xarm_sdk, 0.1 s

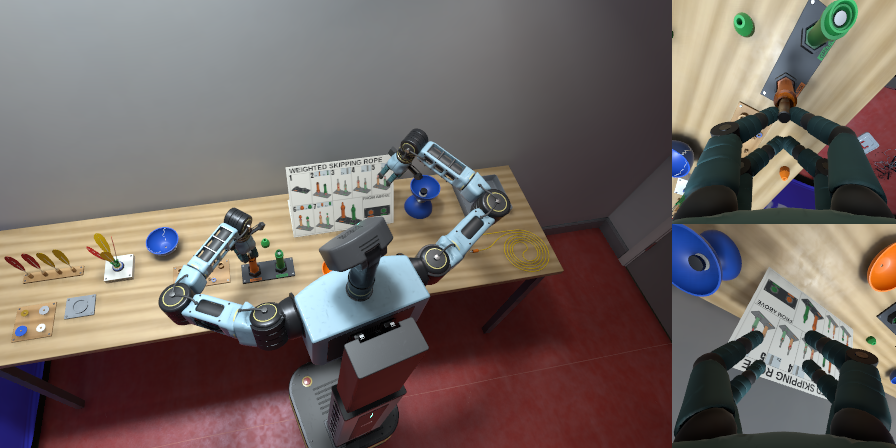R 492 -345 322, 24 10 -97, -39 92 0, 42, tips 19 -29 131, 19 29 131, -19 29 131, -19 -29 131. L 461 220 164, 1 2 -100, -95 -31 -2, 7, tips 19 11 130, 19 -11 131, -19 -6 130, -19 4 130. Base. Camera -336 275 1541, 49 -25 -84, -39 -92 4
right.set_servo_cartesian([492.1, -345.5, 321.8, -179.7, 15.1, -156.9])
right.set_gripper_position(319)
right.move_thumb(18.9, -28.9, 131.3)
right.move_index(18.6, 29.2, 130.9)
right.move_middle(-18.6, 28.9, 130.7)
right.move_ring(-18.6, -29.3, 130.6)
left.set_servo_cartesian([461.3, 219.5, 164.3, -178.9, 0.9, -71.7])
left.set_gripper_position(51)
left.move_thumb(18.6, 11.5, 130.1)
left.move_index(18.6, -11.4, 130.6)
left.move_middle(-18.6, -5.5, 129.9)
left.move_ring(-18.6, 4.5, 129.9)
base.move(0.0, 0.0, 0.0)

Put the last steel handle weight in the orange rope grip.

right.set_gripper_position(317)
right.move_index(18.6, 29.0, 130.8)
right.move_middle(-18.6, 28.7, 130.7)
left.set_servo_cartesian([461.4, 219.1, 156.8, -178.9, 0.8, -71.7])
left.set_gripper_position(0)
left.move_thumb(18.6, -4.7, 122.1)
left.move_index(18.6, 17.3, 113.7)
left.move_middle(-18.6, 18.5, 114.6)
left.move_ring(-18.6, -19.5, 113.8)
base.move(0.0, 0.1, 0.0)
